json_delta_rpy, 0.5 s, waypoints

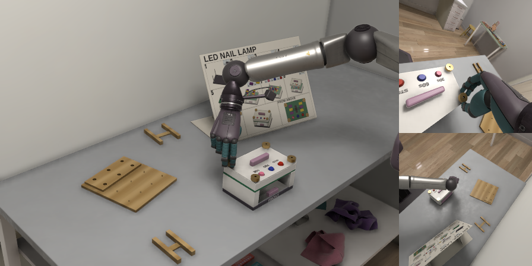R 550 225 108, 0 0 -100, -56 83 0, 17, tips 6 32 123, 25 63 125, 5 64 125, -9 42 57, -22 41 51. Base. Camera -275 1162 891, 62 -61 -49, -69 -73 3

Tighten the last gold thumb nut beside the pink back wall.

{"arm": {"position": {"x": 0.2, "y": 0.1, "z": 4.6}, "grip": 0.27, "thumb": {"thumb_x": 5.4, "thumb_y": -5.8, "thumb_z": 0.5}, "index": {"index_x": -0.1, "index_y": 4.5, "index_z": -0.1}, "middle": {"middle_x": 0.0, "middle_y": 2.8, "middle_z": -0.1}, "ring": {"ring_x": -0.9, "ring_y": -0.6, "ring_z": 3.1}, "little": {"little_x": 0.5, "little_y": -2.0, "little_z": 4.0}}, "base": {"forward": 0.0, "left": 0.2, "turn_left": 0.0}}
